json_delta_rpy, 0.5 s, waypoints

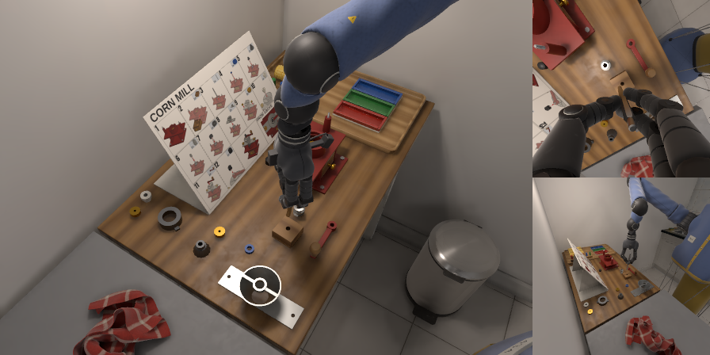R 619 -66 159, 0 0 -100, -95 31 0, 0, tips 0 -10 175, 15 12 178, -15 1 174. Base. Camera 221 301 873, 51 -39 -77, -60 -80 0

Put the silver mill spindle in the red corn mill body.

{"arm": {"position": {"x": 71.9, "y": -96.6, "z": 64.9}, "rotation": {"roll": -0.7, "pitch": 2.3, "yaw": 22.3}, "thumb": {"thumb_x": 0.0, "thumb_y": 14.4, "thumb_z": -7.6}, "index": {"index_x": 0.0, "index_y": -18.2, "index_z": -7.9}, "middle": {"middle_x": 0.0, "middle_y": -5.6, "middle_z": -3.2}}}
